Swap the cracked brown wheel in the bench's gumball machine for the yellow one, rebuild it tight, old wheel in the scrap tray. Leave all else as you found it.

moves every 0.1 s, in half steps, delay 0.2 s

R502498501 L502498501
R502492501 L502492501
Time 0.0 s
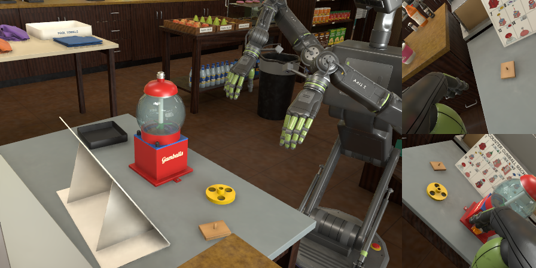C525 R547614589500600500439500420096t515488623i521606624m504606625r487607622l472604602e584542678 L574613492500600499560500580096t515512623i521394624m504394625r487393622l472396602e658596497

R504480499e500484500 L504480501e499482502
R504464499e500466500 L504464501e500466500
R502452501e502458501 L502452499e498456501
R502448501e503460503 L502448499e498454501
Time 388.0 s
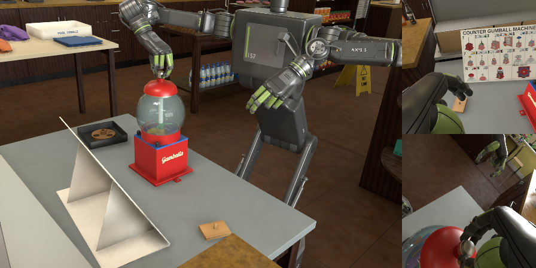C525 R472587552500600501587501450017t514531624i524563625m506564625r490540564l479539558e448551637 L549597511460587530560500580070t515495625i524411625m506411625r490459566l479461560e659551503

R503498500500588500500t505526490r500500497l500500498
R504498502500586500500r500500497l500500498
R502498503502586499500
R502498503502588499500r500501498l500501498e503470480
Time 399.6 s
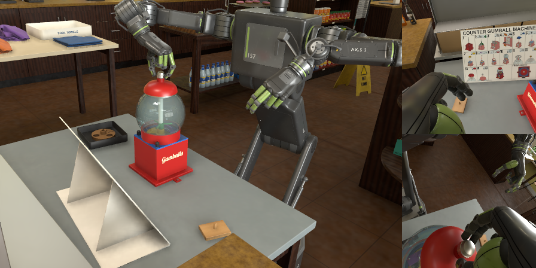C525 R472587552500600500597500475028t514525624i524568625m506568625r490540566l478539560e448550629 L549596511460587530560500580070t515495625i524411625m506411625r490459566l479461560e659551503

R502498503498510501500i500501500
R501498502500516500500t501508498i499497499m500497499r500500499l501500499
R500498503500526500500t502519494i499492498m500492497r500500497l501501498
R501498504500542500500t503524491i498489497m499490496l501500497
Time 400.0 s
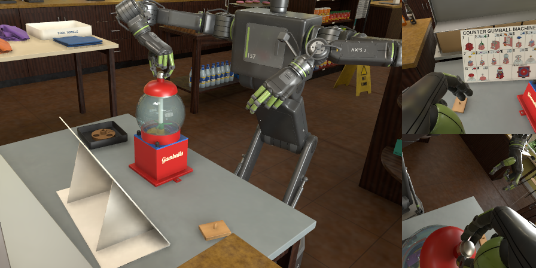C525 R472587552500600500595500469021t515529625i524565625m506565625r490540566l478539560e448550630 L549597511460587530560500580070t515495625i524411625m506411625r490459566l479461560e659551503

R502498503500576500500t503523491m499489495r500500497l501500497e502494563
R502498503500600500500t504524491i498488496m499488495r500500497l501500497
R504496502499598498500i498487496m500488495e509484566
R503496500499590498500t504526490i498486496m500487495r500500497l500500498
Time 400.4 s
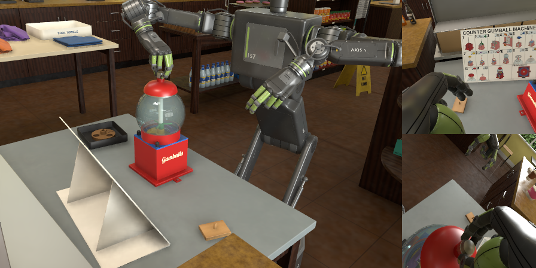C525 R472587552499600501573501431017t514532624i523564625m506564625r490540563l479539556e448550639 L549597511460587530560500580070t515495625i524411625m506411625r490459566l479461560e659551503

R503498500499588498500l500500498
R504498502502586499500r500501497l500500498
R504498502502586499500l500501498e504474495
R504498502502588499500
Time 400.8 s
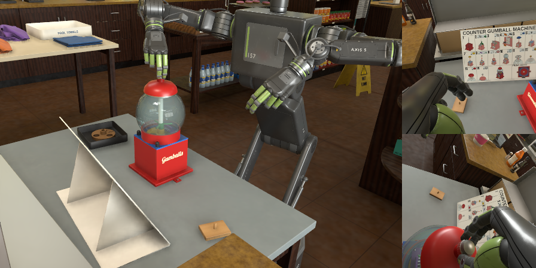C525 R472587552500600500512500401017t514532624i523564625m506564625r490540559l479539554e450547650 L549596511460587530560500580070t515495625i524411625m506411625r490459566l479461560e659551503

R504498502503590500500r500501498l500501499e502458453
R504500502504596499500
R501500502504604499500e510444410
R500500503504612502500i498486495r499501499l500501499
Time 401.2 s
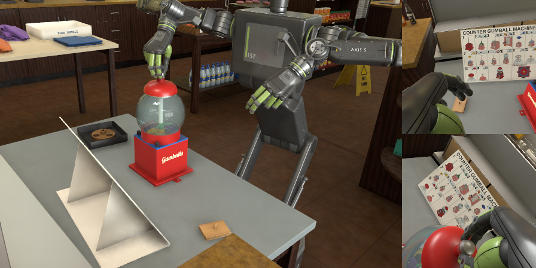C525 R472587552500600500456500410017t514532624i523564625m506564625r490541557l479540552e451541645 L549597511460587530560500580070t515495625i524411625m506411625r490459566l479461560e659551503

R500500503504616502500
R500500503503618500500e536452388
R498500504503616500500e553434403
R496498505503616500500e564430415
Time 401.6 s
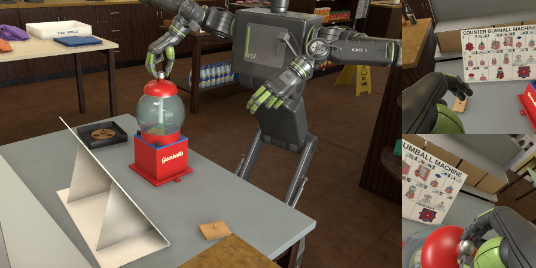C525 R473587551500600499402500481017t515532624i524563625m506563625r490542556l478541551e454531624 L549597511460587530560500580070t515495625i524411625m506411625r490459566l479461560e659551503

R496498505503618500500e558450427
R495498506500612500500e546474441
R495498506500592500500e527492460
R495498506500578500500e524490469
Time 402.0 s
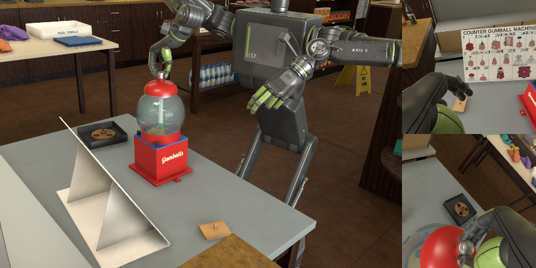C525 R473587551500600500416500554017t515531624i524563625m506562625r490542556l478541551e466518606 L550597510460586530560500580070t515495625i524411625m506411625r490459566l479461560e659551503

R495498506500568500500e535476474
R496496505500540500500i498489496m500490495r500501500e530478483
hold
R496498505499502498500
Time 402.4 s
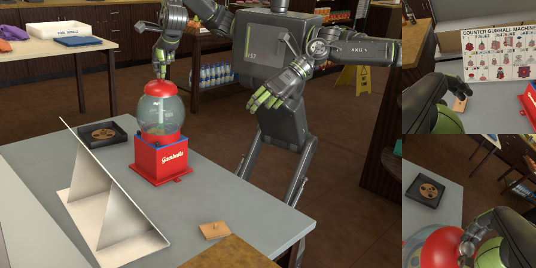C525 R473587551500600500462499593017t514530624i523562625m506562625r490542556l478541551e473514598 L549597510460587530560500580070t515495625i524411625m506410625r490459566l479461560e659551503

Rt505529488m499489495
Rt503521493i499492498m499492497
R496496505500494500500t501506498i500498499m500498499
R498496507500488500500t500499500i500501500m501501500
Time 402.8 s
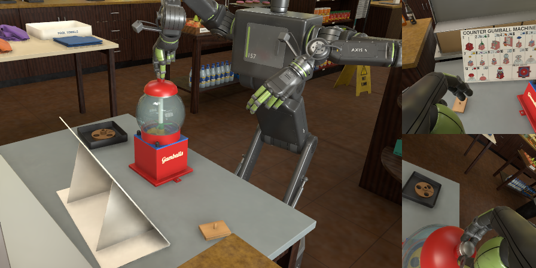C525 R473587551500600500468500595017t514531624i523562625m506562625r490543556l478541551e474513597 L549597511460587530560500580070t515495625i524411625m506411625r490459566l479461560e659551503

R498498507499478498500t500497500i500504500m501504500
R496498505499460498500t500497500i500505500m500505500
R500498503499426498500i500502500m500503500
R502500503499396498500e492480543
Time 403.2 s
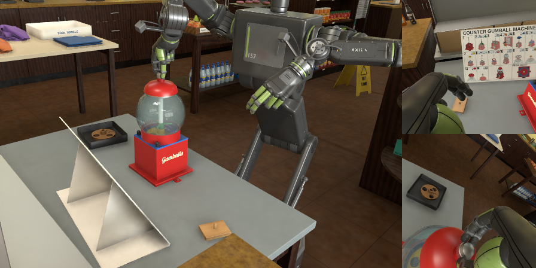C525 R472587552500600501457499590024t514526625i524564625m507565625r490543556l478541551e474512598 L549597511460587530560500580070t515495625i524411625m506410625r490459566l479461560e659551503

R504500505499384498500
R502498503499384498500e456512575
R501498502497384500500t500499500i500501500r500499502l500499501
R500500503497384500500t500500499m500501500r500500503l501498503
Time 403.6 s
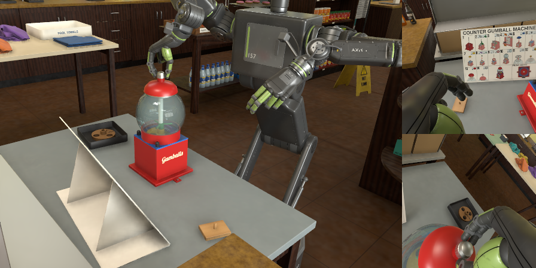C525 R472587552500600501406500535026t514525625i524565625m507567625r490543556l478541551e472509607 L550597511460586530560500580070t515495625i524411625m506411625r490459566l479461560e659551503

R504500502497384500500e442556606
R504498502497386500500r500500502
R501498502497392500500l500500501
R501498502497398500500r500499501
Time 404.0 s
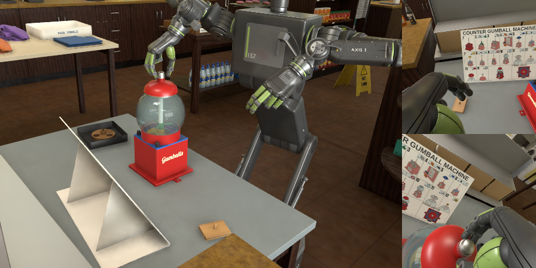C525 R473587552500600500413500451028t514525624i524567625m507568625r490543559l479539554e460518628 L549596511460587530560500580070t515495625i524411625m506411625r490459566l479461560e659551503

R501498502497408500500
R498498501497414500500m500499500r500499501l500500501
R498498501497418500500
R498498501497420502500e491540512
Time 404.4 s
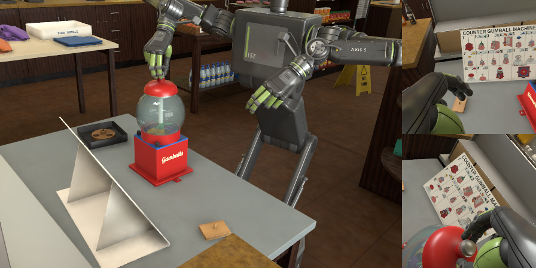C525 R472587552500600501469501405028t514525624i524567625m507568625r490542560l478540554e454532647 L549596511460587530560500580070t515495625i524411625m506411625r490459566l479461560e659551503

R498498501497420502500r500500502l501500502e486550495
R498498501498418501500t501500501i500501501r500499503e482560476
R498498501500410503500l501499502e482556456
R500500503500400503500m500501500r500499503l500500502
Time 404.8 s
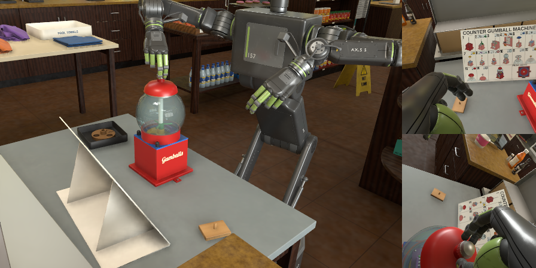C525 R472587552500600500522500402027t514525624i524567625m507567625r490541561l478539555e451542650 L549597511460587530560500580070t515495625i524411625m506411625r490459566l479461560e659551503

R501500502500390500500t500501500r500500502
R503498500500388500500r500500502l500500502
R503498500498422501500
R503498500498468501500
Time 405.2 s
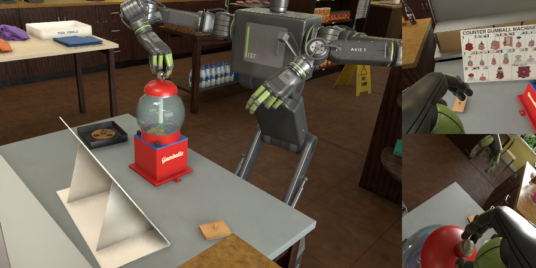C525 R472587552500600501588500452028t515525625i524568626m507568625r490540565l478539558e448550638 L549597511460587530560500580070t515495625i524411625m506411625r490459566l479461560e659551503

hold
hold
hold
hold
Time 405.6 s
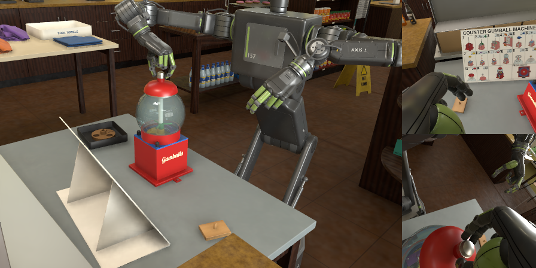C525 R472587552500600500597500475028t515525624i524568626m507568625r490540566l478539559e448551629 L549596511460587530560500580070t515495625i524411625m506411625r490459566l479461560e659551503

R500498500500502500500t500505500i500494500m500496501
R501498502500504500500
R502498503500508500500t500505500i500493499m500495500
R501498504500514500500t500501499i500497499m500499499
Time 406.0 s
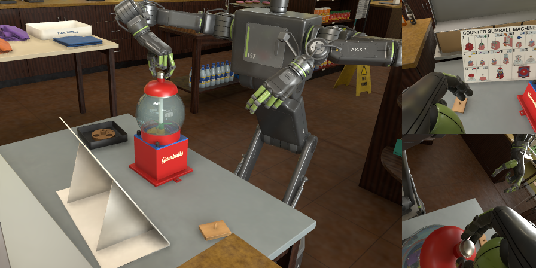C525 R472587552500600500596500474024t515528624i524566626m507566625r490540566l478539559e448551629 L549597511460587530560500580070t515495625i524411625m506410625r490459566l479461560e659551503

R500498503500524500500t501511497i499493498m499495498r500500499l501501499e500494520
R500498503500538500500t503522493i498489497m499490496r500500497l501500497
R500498503500568500500t504528489i497485495m499486494
R500498503500596500500r500500497l501500497
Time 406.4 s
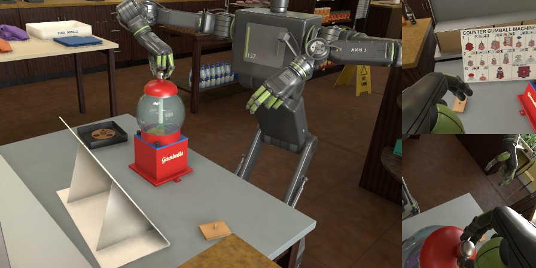C525 R472587552500600500592500460019t514529624i524563626m506564625r490540565l479539559e448551632 L549597511460587530560500580070t515495625i524411625m506411625r490459566l479461560e659551503

R501496502500600500500t505527490i497484495r500500497l501500497e510478570
R501496502500594500500i497484494
R503496500500588500500r500500497l500500498
R504498502499586498500t506526490r500501497l500500498
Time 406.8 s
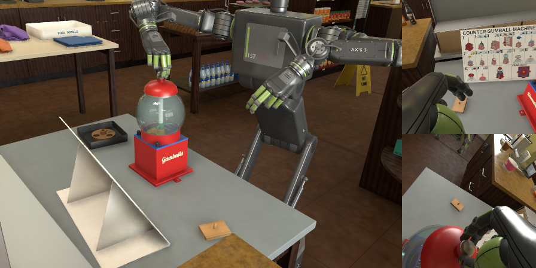C525 R472587552500600501547501412017t513532624i524563626m506563625r490540561l479539555e449549645 L549596511460587530560500580070t515495625i524411625m506411625r490459566l479461560e659551503

R502498503502586499500
R502498503502588499500
R502498503503590500500r500501498l500501499e502460459
R502498503503594500500e504446439
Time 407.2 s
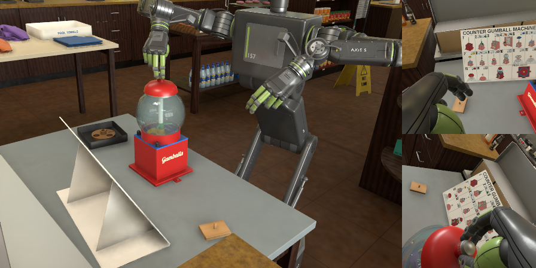C525 R472587552500600501483501401017t513531624i524562626m506563625r490541558l479539553e451545650 L549597511460587530560500580070t515495625i524411625m506411625r490459566l479461560e659551503

R502500503503602500500
R501500504503610500500r499501499l500501499e515448396
R498500504504614499500
R498500504506616501500e533452388
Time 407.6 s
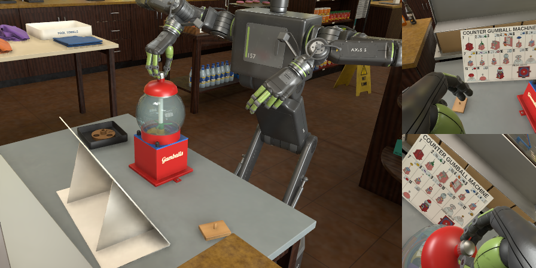C525 R472587552500600499428500430017t514532624i524563626m506563625r490542557l479540552e451536637 L549597511460587530560500580070t515495625i524411625m506411625r490459566l479461560e659551503

R499500506504616502500e551438397
R499498506503618500500e561430412
R496498505501618502500e558448424
R495498506501614502500e549468438
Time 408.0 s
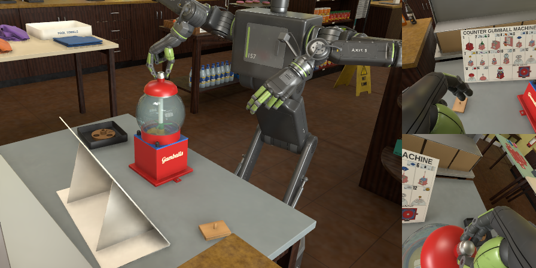C525 R473587551500600500402500519017t515531624i524563626m506562624r490542556l478541551e459524615 L549597510460587530560500580070t515495625i524411625m506411625r490459566l479461560e659551503

R496496505500596500500t504528489m500490496r500501499l500501500e532488456
R496496505500580500500e526490468
R498498507500570500500e534478472
R498496507499546498500e530478483
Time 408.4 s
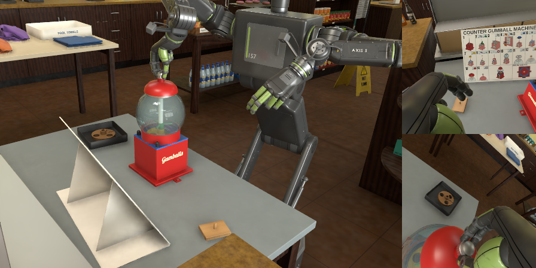C525 R473588551500600500443499582017t514530624i524562625m506562625r490543556l478541551e469516601 L549597510460586530560500580070t515495625i524411625m506411625r490459566l479461560e659551503

hold
hold
hold
R498496507500496500500t505523492i498489496m500491497
